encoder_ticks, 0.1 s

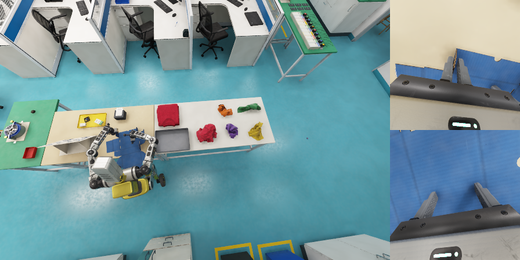R joints 86 28 -101 82 -75 57 -42, 496 -37 18, 0 42 -91, 100 0 0, 84. L joints 93 9 -109 43 -78 74 -147, 618 118 52, 11 0 -99, 0 -100 0, 11. Torso joints 346. Base. Camera -150 -611 1682, 32 -13 -94, -28 -96 4
3022,2362,896,2983,1190,2693,1575,84,3102,2155,806,2540,1165,2892,372,11,346,0,0,2048

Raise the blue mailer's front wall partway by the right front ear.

3009,2355,887,2972,1182,2684,1570,84,3097,2148,808,2524,1166,2894,358,11,345,0,0,2048
